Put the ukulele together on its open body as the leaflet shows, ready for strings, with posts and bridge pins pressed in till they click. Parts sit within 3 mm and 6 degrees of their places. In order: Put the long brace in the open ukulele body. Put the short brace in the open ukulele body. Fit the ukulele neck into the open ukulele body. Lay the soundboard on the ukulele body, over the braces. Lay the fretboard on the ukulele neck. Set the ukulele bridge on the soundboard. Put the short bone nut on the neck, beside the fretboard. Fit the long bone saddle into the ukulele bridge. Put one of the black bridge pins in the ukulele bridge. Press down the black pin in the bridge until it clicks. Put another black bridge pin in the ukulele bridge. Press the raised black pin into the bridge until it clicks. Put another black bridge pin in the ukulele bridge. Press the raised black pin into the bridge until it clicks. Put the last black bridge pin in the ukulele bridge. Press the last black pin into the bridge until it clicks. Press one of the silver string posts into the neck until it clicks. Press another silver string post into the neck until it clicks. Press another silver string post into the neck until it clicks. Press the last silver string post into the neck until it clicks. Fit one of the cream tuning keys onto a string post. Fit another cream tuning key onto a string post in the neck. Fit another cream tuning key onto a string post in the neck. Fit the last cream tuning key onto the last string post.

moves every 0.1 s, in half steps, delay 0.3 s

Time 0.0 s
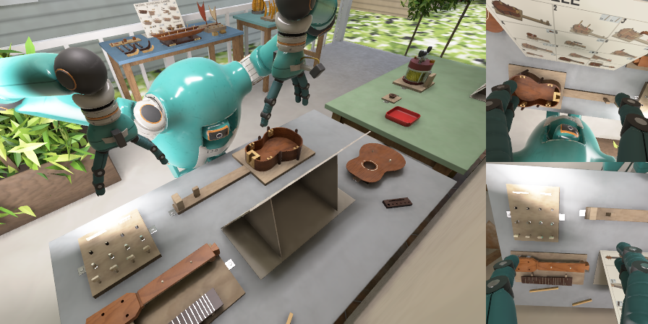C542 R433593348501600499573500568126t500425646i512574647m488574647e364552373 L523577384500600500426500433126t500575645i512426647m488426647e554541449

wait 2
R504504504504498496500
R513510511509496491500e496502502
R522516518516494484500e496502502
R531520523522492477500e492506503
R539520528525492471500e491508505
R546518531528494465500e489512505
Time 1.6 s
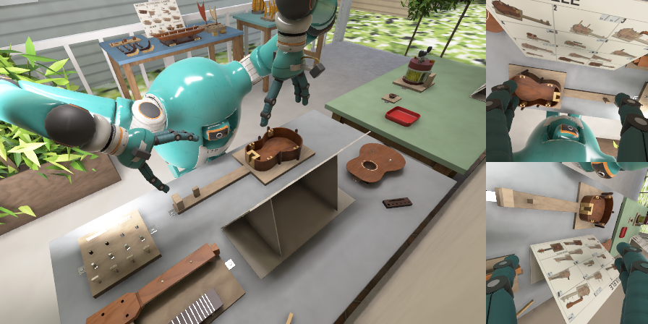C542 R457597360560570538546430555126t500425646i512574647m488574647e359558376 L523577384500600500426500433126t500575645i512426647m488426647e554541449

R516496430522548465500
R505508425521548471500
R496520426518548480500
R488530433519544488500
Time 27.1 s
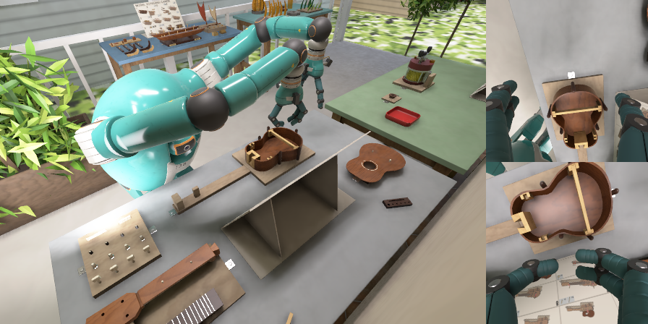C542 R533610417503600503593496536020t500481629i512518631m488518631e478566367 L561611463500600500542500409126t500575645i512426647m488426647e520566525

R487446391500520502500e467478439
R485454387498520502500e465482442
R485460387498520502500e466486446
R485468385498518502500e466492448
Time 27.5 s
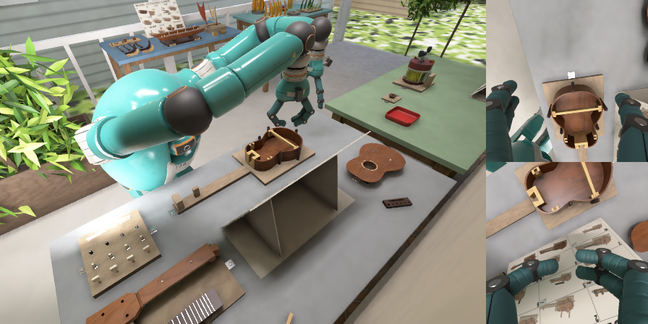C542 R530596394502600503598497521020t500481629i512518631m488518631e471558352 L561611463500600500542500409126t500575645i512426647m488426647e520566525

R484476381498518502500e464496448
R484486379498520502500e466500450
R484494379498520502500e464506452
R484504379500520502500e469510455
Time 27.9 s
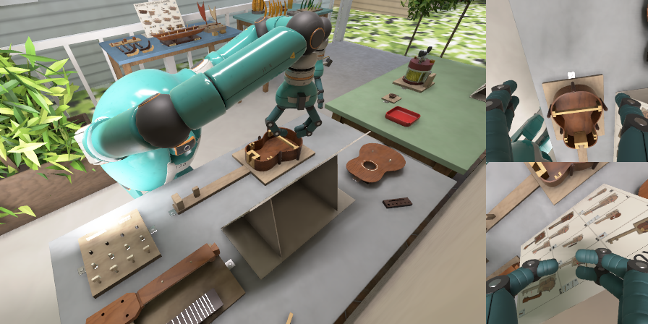C542 R527587369502600502600498506020t500481629i512518631m488518631e463555339 L561611463500600500542500409126t500575645i512426647m488426647e520566525

R486514381500520500500e469516455
R485524383498520500500e471520457
R485534385498520500500e471520461
R485548389498520502500e478524466
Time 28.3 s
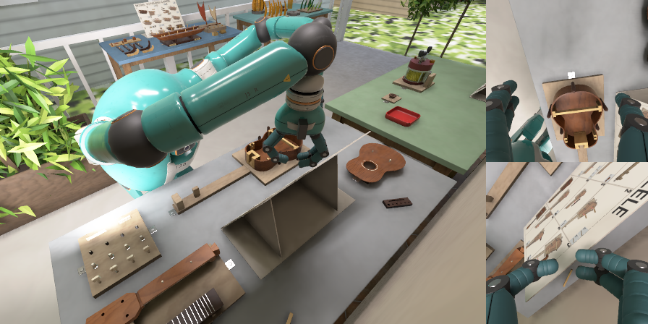C542 R523587342501600503600499491020t500481629i512518631m488518631e456556328 L561611463500600500542500409126t500575645i512426647m488426647e520566525

R488556393498520502500
R488566399498520500500
R489574405498520500500
R488584413498518500500
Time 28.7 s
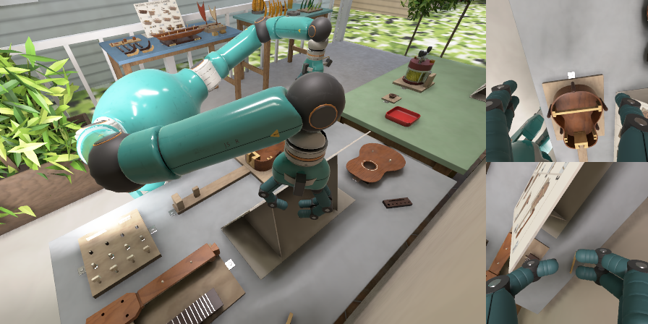C542 R520596317500600502597500475020t500481629i512518631m488518631e450561320 L561611463500600500542500409126t500575645i512426647m488426647e520566525

R491592421498514500500
R492600430498514500500e494542481
R493604440498514500500
R494608450498512500500
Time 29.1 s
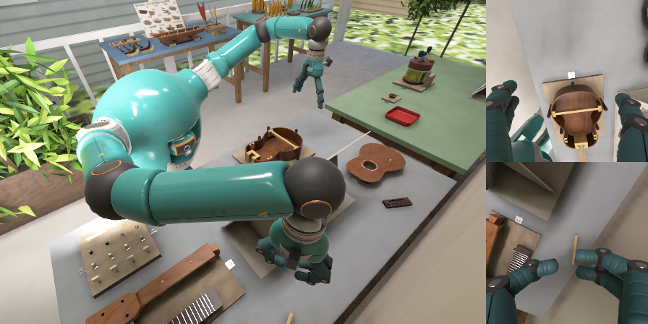C542 R518613296500600501592501462020t500481629i512518631m488518631e447570313 L561611463500600500542500409126t500575645i512426647m488426647e520566525

R496608462498510500500
R499596474500506498500
R498578484500502498500
R499554490
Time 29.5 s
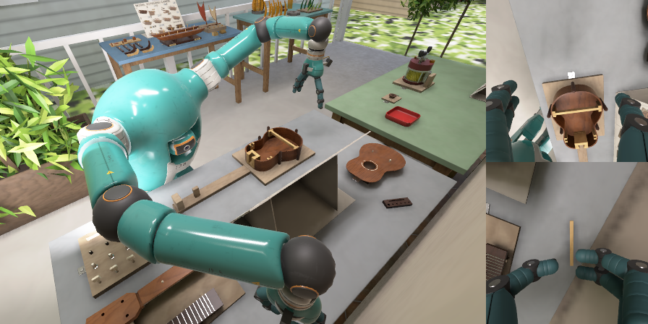C542 R516636284499600500588501453020t500481629i512518631m488518631e447581310 L561611463500600500542500409126t500575645i512426647m488426647e520566525

R499534494
R500518498500502500500
hold
hold
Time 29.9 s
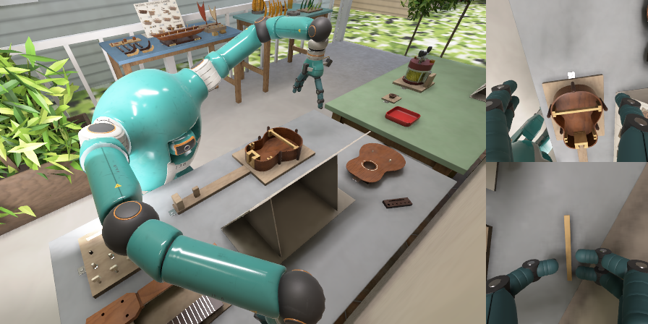C542 R516651280500600500587500452020t500481629i512518631m488518631e447590309 L561611463500600500542500409126t500575645i512426647m488426647e520566525

hold
R502512500
R502524500e502506502
R500526500e500502502
R500522498e500504502
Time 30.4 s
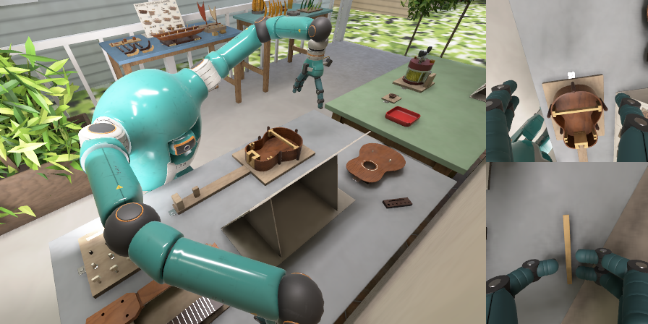C542 R516653280500600500587500451020t500481629i512518631m488518631e447591309 L561611463500600500542500409126t500575645i512426647m488426647e520566525

R502518500e500512502
R500520500e498514500
hold
R500502500
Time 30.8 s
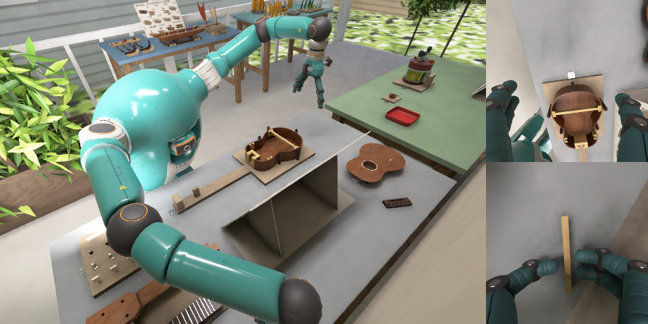C542 R516658280500600500587500451020t500481629i512518631m488518631e448592309 L561610463500600499542499409126t500575645i512426647m488426647e520566525

R500500500
Rt500506500i500495500m500495500
hold
Ri500495500m500495500
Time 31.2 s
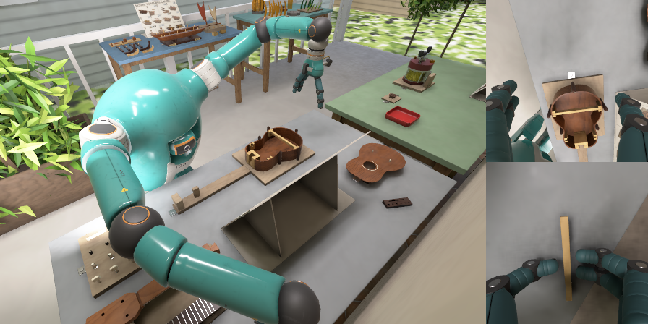C542 R516660280500600500587500451020t500481629i512518631m488518631e448594309 L561611463500600500542500409126t500575645i512426647m488426647e520566525

Rt500503500i500494500m500495500
Rt500503500i500495500m500495500
Rt500503500i500494500m500495500
Rt500499499i500499499m500499499
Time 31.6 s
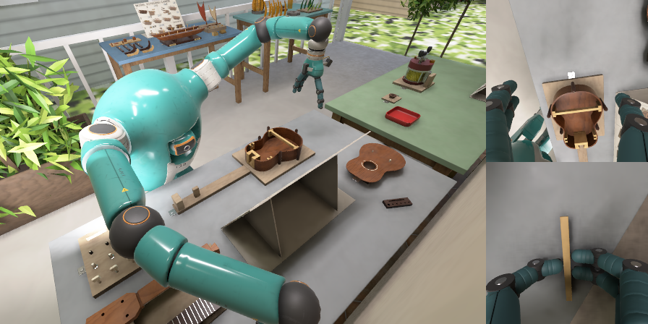C542 R516660280500600500587500451009t500487629i512513631m488513631e448594309 L561611463500600500542500409126t500575645i512426647m488426647e520566525

Rt500501498i500498498m500499498
Rt500502498m500498498
hold
Rt500503499i500498499
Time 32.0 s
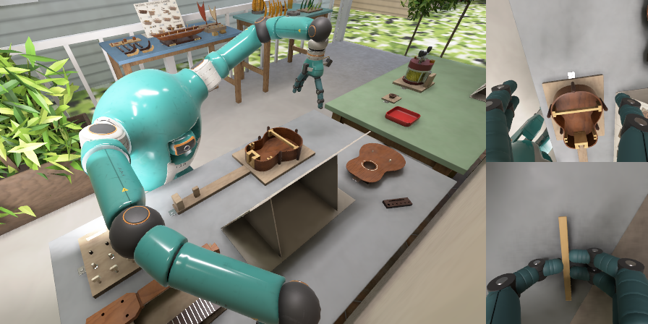C542 R516660280500600500587500451006t500487630i512510631m488510631e448594309 L561611463500600500542500409126t500575645i512426647m488426647e520566525

hold
hold
R494488503
R485476506500498498500
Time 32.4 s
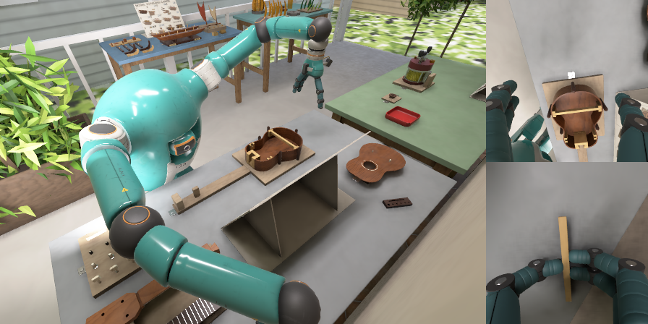C542 R516660280500600500587500451005t500488629i512509630m488510630e448594309 L561611463500600500542500409126t500575645i512426647m488426647e520566525

R462466516500494498500
R437464529500488500500
R418460542500484500500
R407458553502482500500e394456470 Le500498500
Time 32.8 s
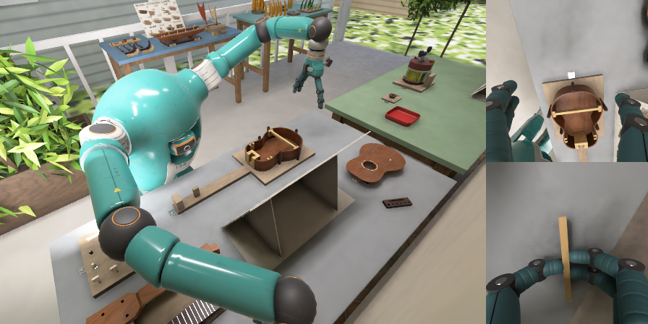C542 R514657281501600500588500452005t500488629i512509630m488510630e445592307 L561611463500600500542500409126t500575645i512426647m488426647e520566525

R407456563502480500500
R409458569502478502500
R414460576502476502500
R423460583502474500500
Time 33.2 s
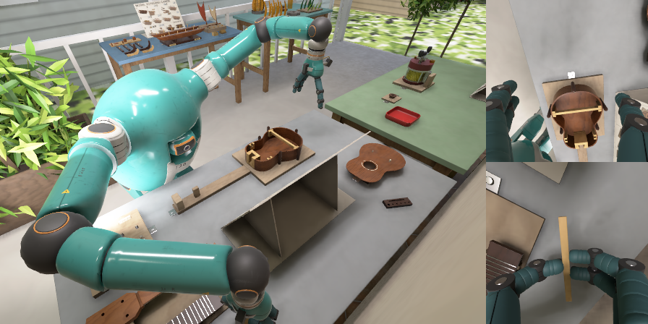C542 R496648291501600499593498463005t500488629i512509630m488510630e424584299 L561611463500600499542500409126t500575645i512426647m488426647e520566525

R432462592502474500500
R443466601502474502500
R460470609502474502500
R477474615502472502500e514484502
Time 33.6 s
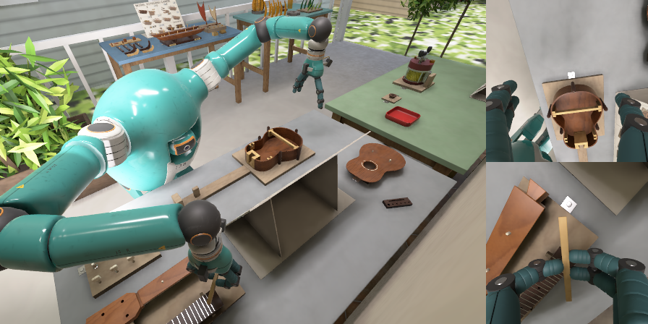C542 R478639308502600499598498481005t500488629i512509630m488510630e405578297 L561611463500600500542500409126t500575645i512426647m488426647e520566525

R494480620502472502500e545482503
R508486620502474500500e571482508
R520492619502476500500
R529496615502476500500
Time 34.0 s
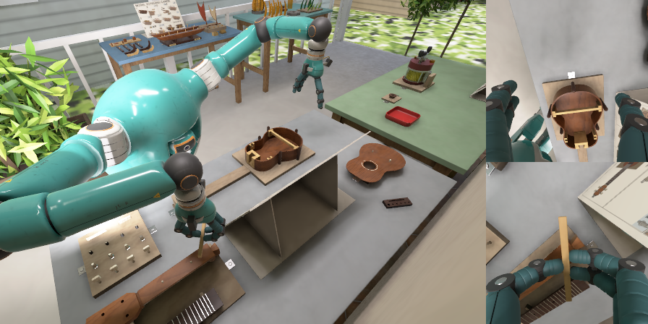C542 R470633332502600500600498501005t500488629i512509630m488510630e401574298 L561611463500600500542500409126t500575645i512426647m488426647e520566525

R539498614502476500500
R547502611502478500500
R551506609502480498500e617492557
R555508608502480498500e612494568
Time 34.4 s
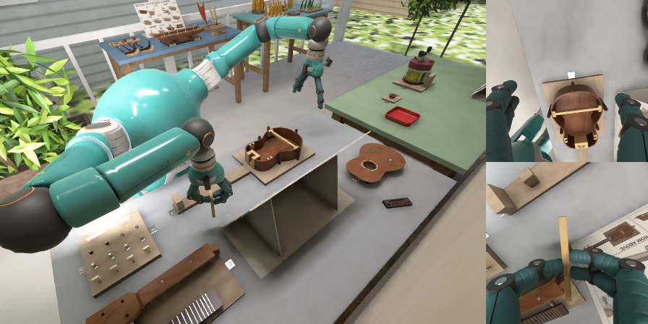C542 R475632358502600501598497520005t500488629i512509630m488510630e421571301 L561611463500600500542500409126t500575645i512426647m488426647e520566525

R557510606500478498500e605500572
R560512604502478498500e596504582
R562516602502480498500
R562516600500480498500
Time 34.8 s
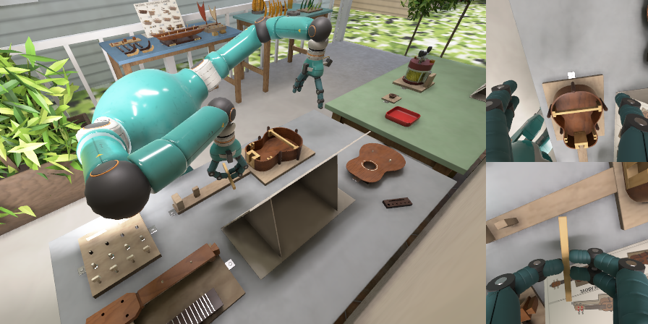C542 R487633382503600501594497535005t500488629i512509630m488510630e447570314 L561610463500600500542500409126t500575645i512426647m488426647e520566525

R562518598500480498500
R559518592502482498500
R551520579502484498500e541514578
R539518562502486496500
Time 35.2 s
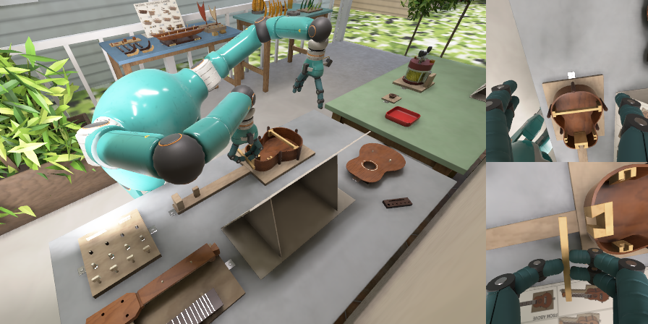C542 R500636405503600501587497549005t500488629i512509630m488510630e468572333 L561611463500600500542500409126t500575645i512426647m488426647e520566525

R527514543500490496500
R519512526
R510506513
R502502504502500500500
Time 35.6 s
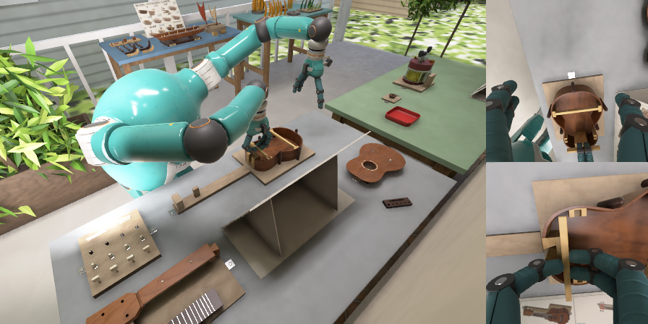C542 R510640421504600502581496559005t500488629i512509630m488510630e477576351 L561611463500600500542500409126t500575645i512426647m488426647e520566525

hold
hold
R502502498498500496500
R504506498493500495500
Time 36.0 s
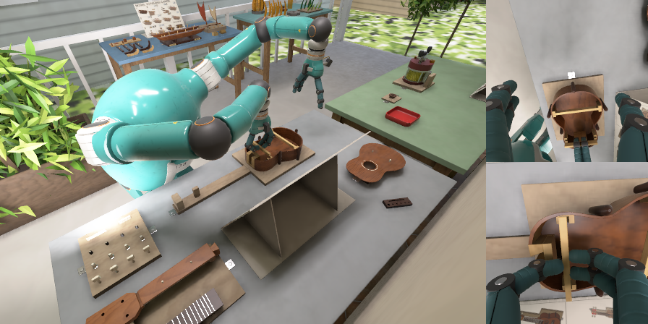C542 R512641424504600502580496560005t500488629i512509630m488510630e479577355 L561611463500600500542500409126t500575645i512426647m488426647e520566525

R504506500493502495500
R504504500496502496500
R502504500498500498500
R502504500
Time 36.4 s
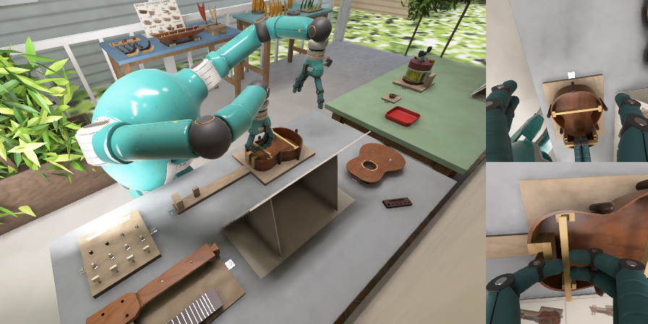C542 R512642424506600499580495560005t500488629i512509630m488510630e479577355 L561611463500600500542500409126t500575645i512426647m488426647e520566525

hold
R500504502
R498504500
R498504498
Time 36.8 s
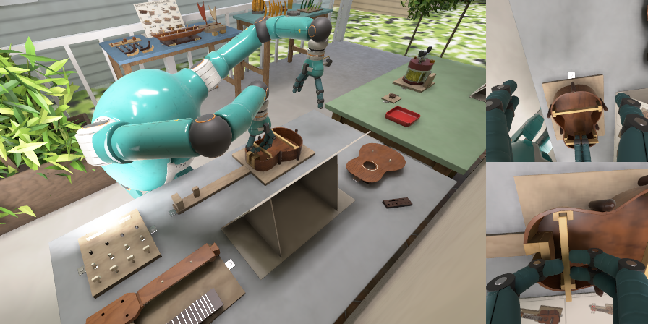C542 R513643423508600498580495559005t500488629i512509630m488510630e479577356 L561611463500600500542500409126t500575645i512426647m488426647e520566525

hold
R500502500
R500504502502500502500
R498504504
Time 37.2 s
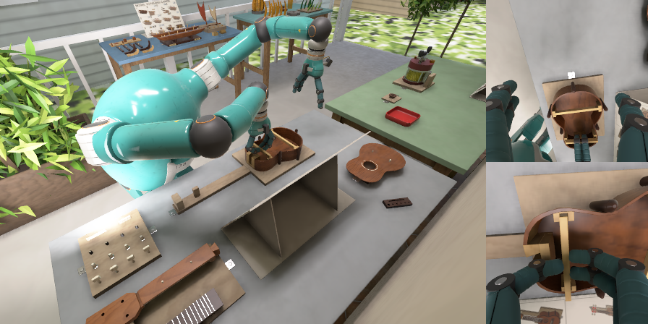C542 R513644423508600498580495560005t500488629i512510630m488510630e480577356 L561611463500600500542500409126t500575645i512426647m488426647e520566525

R500502504502500502500
R500502502504500502500
R498504500504500504500
R498504498
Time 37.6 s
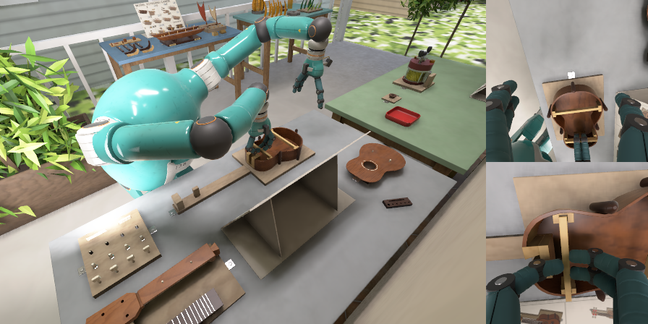C542 R513644424507600499580495559005t500488629i512510630m488510630e480578356 L561611463500600500542500409126t500575645i512426647m488426647e520566525

R500504498502500502500
R500504498502500502500
R500504498502500502500
hold
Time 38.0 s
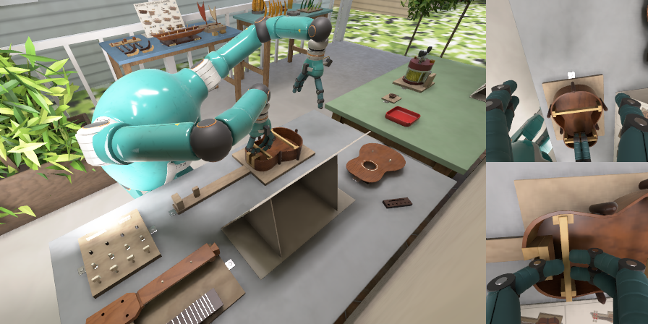C542 R513645424505600501580495559004t500489628i512510631m488510630e480579355 L561611463500600500542500409126t500575645i512426647m488426647e520566525

hold
Rt500501500i500498499
Rt500501500i500499500m500499500
Rt500498500i500502500m500502500
Rt500497500i500503500m500503500
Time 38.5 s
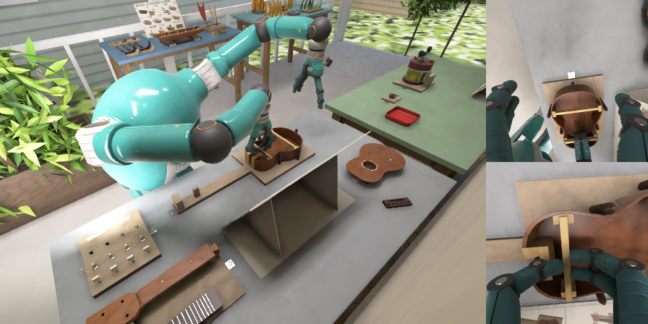C542 R513645424504600503580495559004t500489628i512510631m488510630e480579355 L561611463500600500542500409126t500575645i512426647m488426647e520566525

Rt500496500
Ri500502500m500502500
hold
Rt500497502
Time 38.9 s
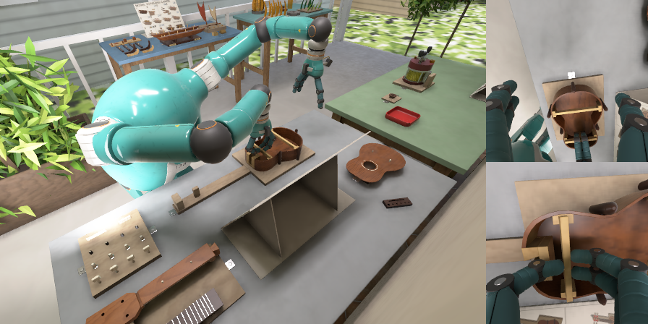C542 R513645424504600503580495559007t500488627i512512631m488512631e480580355 L561611463500600500542500409126t500575645i512426647m488426647e520566525

hold
Rt500496503
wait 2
R500490498t500496503
R500474498
R500458500t500499501i500501500
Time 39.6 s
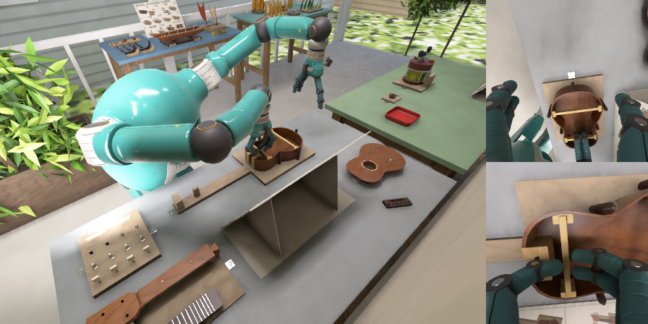C542 R513645424504600503580495559011t500486627i512514631m488514631e480580355 L561611463500600500542500409126t500575645i512426647m488426647e520566525

R500452500t500501500e492470499
R500458500e494474503
R500470500t500501500m500501500e496482502
R500484500
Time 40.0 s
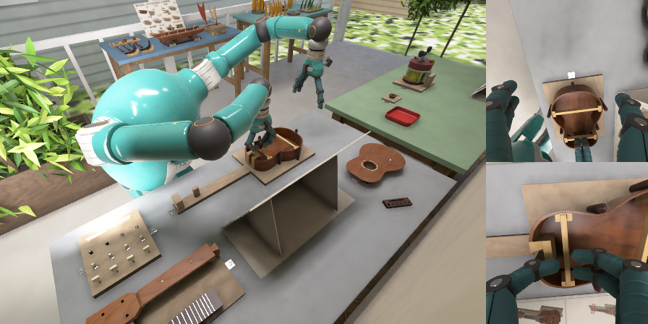C542 R512638424504600503580495559014t500483630i512514631m488514631e479577355 L561611463500600500542500409126t500575645i512426647m488426647e520566525

hold
hold
hold
hold
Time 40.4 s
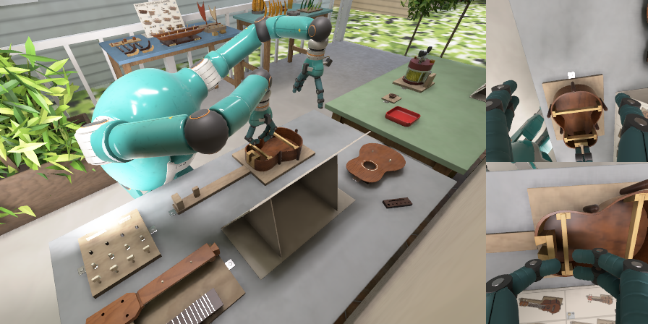C542 R512633424504600503580495559013t500484630i512514631m488514631e478573355 L561611463500600500542500409126t500575645i512426647m488426647e520566525

Rt500494506i500507506m500507506
Rt500476516i500525515m500525515
Rt500456517i500540517m500540517
Rt500453509i500546509m500546509
Rt500465501i500532502m500532502
Rt500481497i500518498m500517498
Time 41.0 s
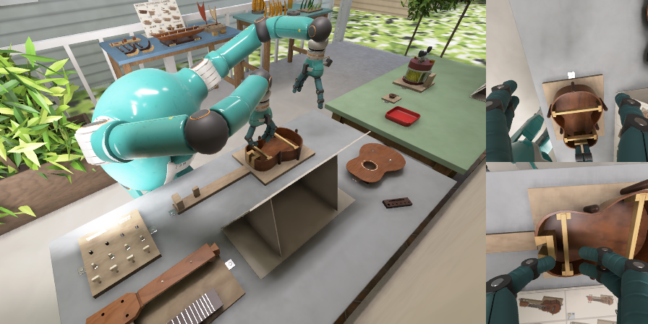C542 R512633424504600503580495559043t500470642i512529642m488530642e478573355 L561611463500600500542500409126t500575645i512426647m488426647e520566525

Ri500510498m500510498
hold
Ri500504499
R500488500t500511500i500492500m500491500
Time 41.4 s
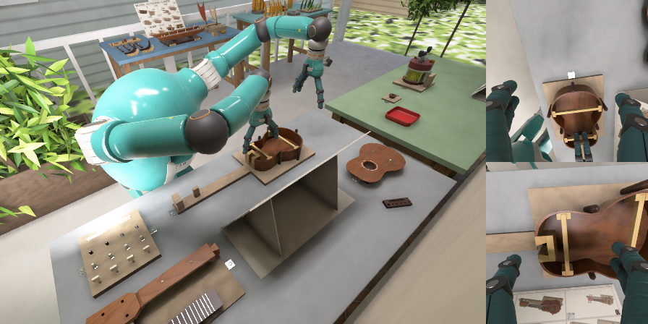C542 R512633424504600503580495559125t500427646i512569648m488568648e478573355 L561611463500600500542500409126t500575645i512426647m488426647e520566525

R500468500t500513500i500488500m500488500
R500448500t500512500i500489500m500489500
R500432500t500508499i500490499m500489499
R500438500t500506500i500490500m500489500
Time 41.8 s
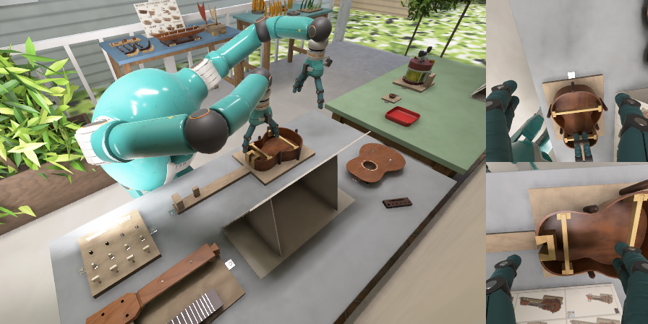C542 R512631424504600503580495559119t500432646i512568647m488568647e478572355 L561611463500600500542500409126t500575645i512426647m488426647e520566525

R500464498t500505500i500489500m500488500
R500488498t500505500i500489500m500488500
R500498500t500507500i500489500m500488500
Rt500508500i500489500m500488500
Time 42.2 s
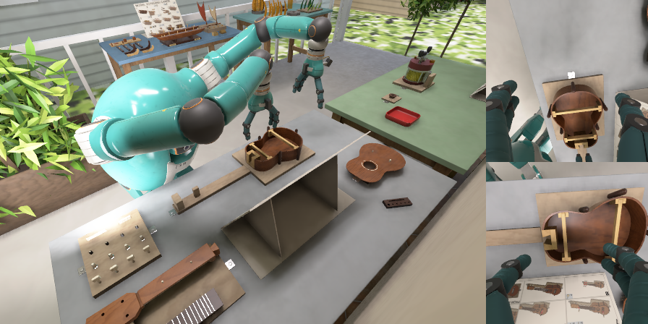C542 R512618424504600503580495559094t500443646i512554647m488553647e476566356 L561611463500600500542500409126t500575645i512426647m488426647e520566525

Rt500508500i500490500m500495500
Rt500508500i500495500m500495500
Rt500509500i500496500 B500501499
Rt500509500 B499504494
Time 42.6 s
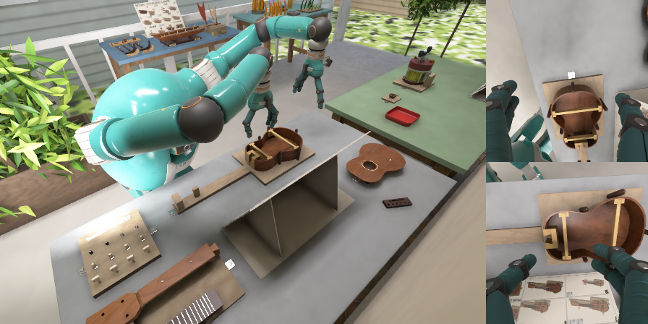C542 R512618424504600503580495559073t500451646i512541647m488539647e476566356 L561611463500600500542500409126t500575645i512426647m488426647e520566525

Rt500501500i500496500m500496500 B497509484
Rt500502500i500499500m500499500 B495516473
Rt500502500 B494522463
Rm500501500 B493528455
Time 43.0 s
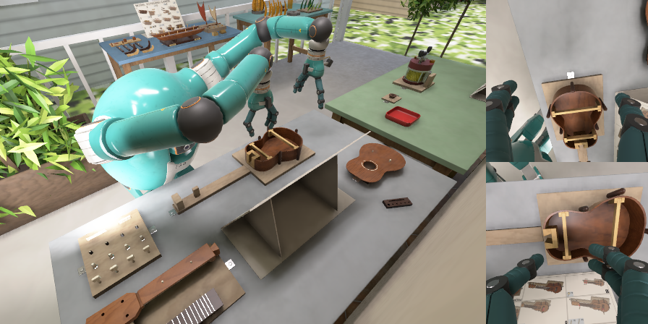C542 R512618423504600503581495558059t500461646i512536647m488536647e476566356 L561611462500600500541500409126t500575645i512426647m488426647e521566525

B492531449
B491533445
B491534443
B492534444
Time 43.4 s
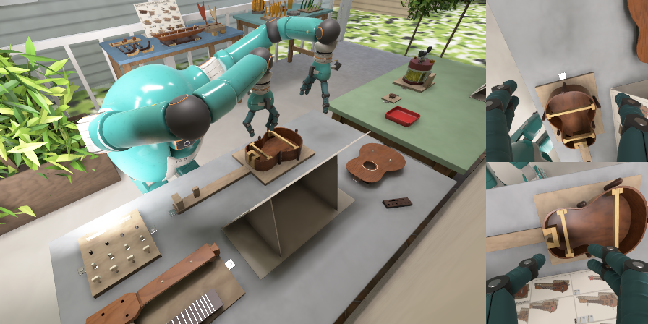C542 R513618422505600502588495548056t500462646i512536647m488535647e469566359 L566611454500600500529500404126t500575645i512426647m488426647e532566522

B492532447
B493528453
B494523461
B495517470
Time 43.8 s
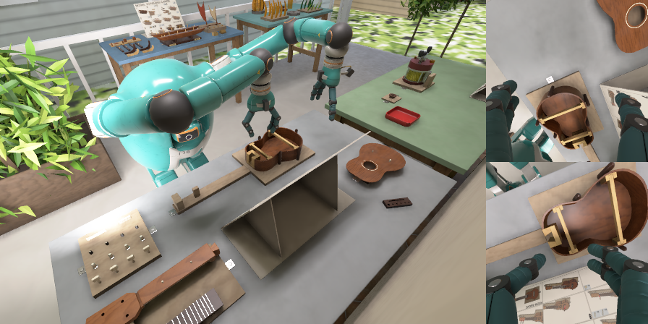C542 R513618420505600501594495532056t500463646i512536647m488536647e459566365 L571611442500600500512500401126t500575645i512426647m488426647e549566514

B497511481
B499505492
hold
hold
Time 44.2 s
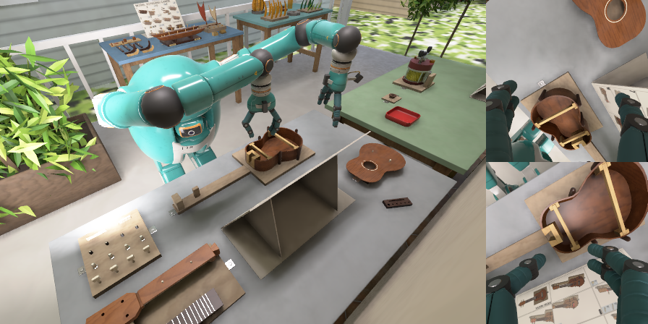C542 R513618418505600501597495522056t500463646i512536647m488536647e452566370 L573611434500600500501500400126t500575645i512426647m488426647e560566508

hold
hold
hold
R493486489500496500500
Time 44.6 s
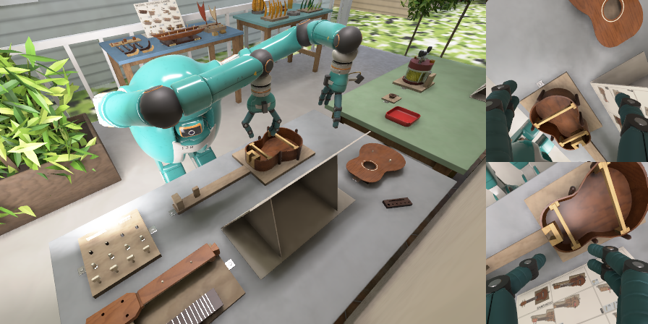C542 R513618418505600501598495521056t500463646i512536647m488536647e452566371 L573611433500600500501500400126t500575645i512426647m488426647e561566507

R485474476500490500500
R473472455500476500500
R460478434498460500500
R448488415498450502500
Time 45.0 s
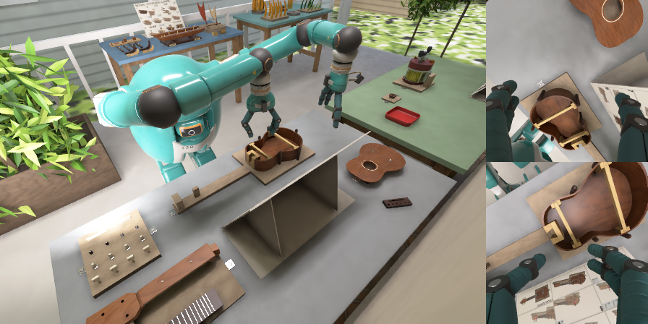C542 R512616416505600501597495523056t500463646i512536647m488536647e451565370 L573611433500600500501500400126t500575645i512426647m488426647e561566507

R441496404498446502500e428516438
R438504400498446500500e421516441
R436508401498448500500
R436510399496450502500
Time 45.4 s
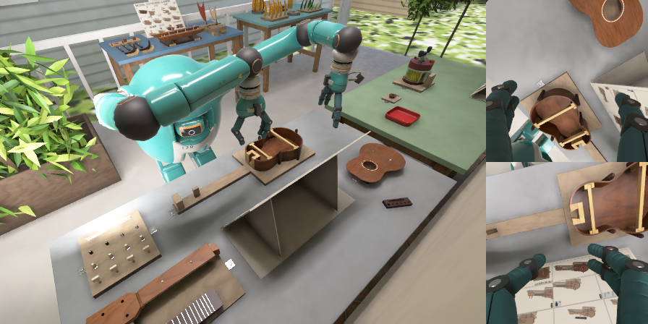C542 R502612401504600501585496552056t500463646i512536647m488536647e441566360 L573611433500600500501500400126t500575645i512426647m488426647e561566507

R438512400498454502500
R438516400498456502500
R438516400498454502500e416522473
R438518400498454502500e419516481
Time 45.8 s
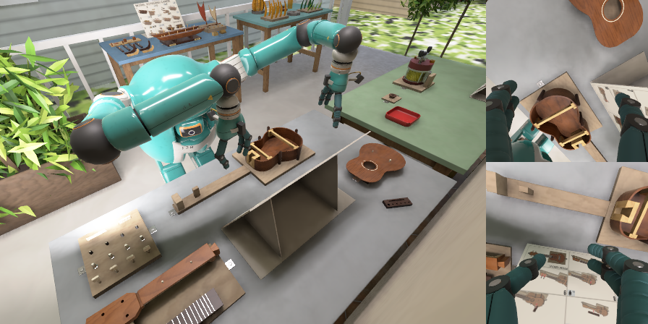C542 R488614378504600501559497581056t500463646i512536647m488536647e423571348 L573611433500600500501500400126t500575645i512426647m488426647e561566507

R440518400498456500500
R440520400498456500500
R438522400498456502500
R438524400498454502500
